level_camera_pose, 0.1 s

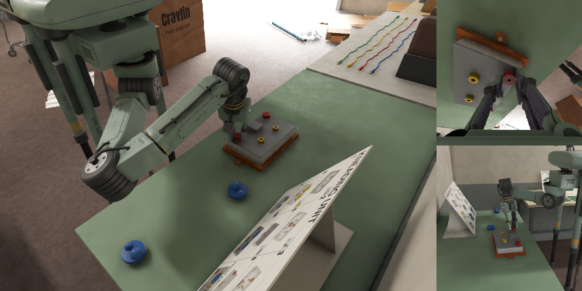R 43 547 678, 9 96 28, -95 0 30, 25. Base. Camera 622, -2 66 75, 100 3 0
R511637420509596528405500530025 B500500500

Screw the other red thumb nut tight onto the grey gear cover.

R511637420509596528405500530035
